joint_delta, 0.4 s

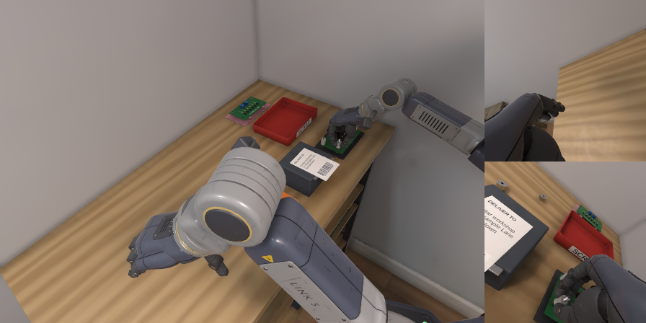R joints -11 -16 49 110 21 -62 -13, 336 -412 50, 0 0 -100, 92 -40 0, 5, tips 16 36 124, 24 55 125, 7 57 126, -10 40 61, -21 40 55. L joints -4 42 -3 99 -2 -104 6, 553 154 277, 0 0 -100, -100 0 0, 96, tips 15 12 123, 21 -106 124, 4 -106 125, -13 -107 122, -28 -104 102. Torso joints 697. Base. Camera 375 325 697, 26 -66 -71, -96 -28 -9

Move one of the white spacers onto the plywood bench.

R492570547561472381481495t500510497i499495499m500495498r500500497l500500497 L500500500499500500500500 B500500500
